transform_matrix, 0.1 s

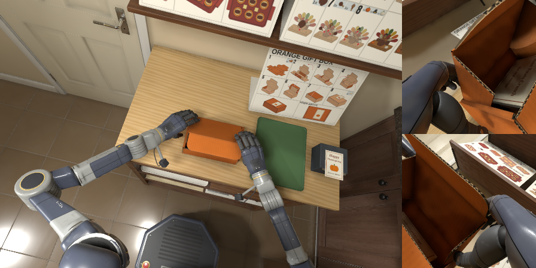R 539 -96 1035, 75 36 -56, 38 46 80, 54, tips 15 12 125, 21 81 126, 4 81 126, -12 82 122, -27 83 109. L 566 114 993, 47 -39 -79, -61 50 -61, 83, tips 16 2 124, 21 -97 125, 4 -96 125, -13 -96 122, -28 -97 106. Base. Camera 207 63 1876, 36 -1 -93, 23 -97 9
right matrix: -0.545 0.382 0.746 0.539 0.812 0.462 0.357 -0.096 -0.208 0.800 -0.562 1.035; gripper: 0.054; thumb: 0.015 0.012 0.125; index: 0.021 0.081 0.126; middle: 0.004 0.081 0.126; ring: -0.012 0.082 0.122; little: -0.027 0.083 0.109
left matrix: -0.640 -0.607 0.472 0.566 -0.769 0.504 -0.394 0.114 0.001 -0.615 -0.789 0.993; gripper: 0.083; thumb: 0.016 0.002 0.124; index: 0.021 -0.097 0.125; middle: 0.004 -0.096 0.125; ring: -0.013 -0.096 0.122; little: -0.028 -0.097 0.106
base: 0.000 0.000 0.000

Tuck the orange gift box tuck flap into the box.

right matrix: -0.546 0.399 0.737 0.537 0.814 0.463 0.352 -0.126 -0.200 0.792 -0.577 1.051; gripper: 0.051; thumb: 0.015 0.013 0.125; index: 0.021 0.078 0.126
left matrix: -0.640 -0.606 0.472 0.565 -0.768 0.506 -0.392 0.114 -0.001 -0.614 -0.790 0.993; thumb: 0.015 0.003 0.124; index: 0.021 -0.096 0.126; ring: -0.013 -0.097 0.122
